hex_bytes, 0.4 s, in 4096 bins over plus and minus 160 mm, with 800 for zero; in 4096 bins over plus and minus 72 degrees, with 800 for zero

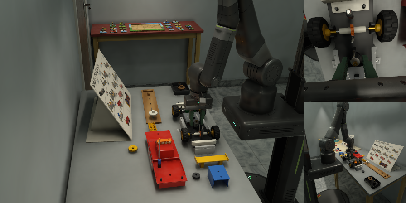R 188 714 1162, 0 100 0, -99 0 -13, 32. Base. Camera 776, 0 47 88, 100 0 0

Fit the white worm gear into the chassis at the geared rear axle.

8007FD7A18027FE800AAE800800800
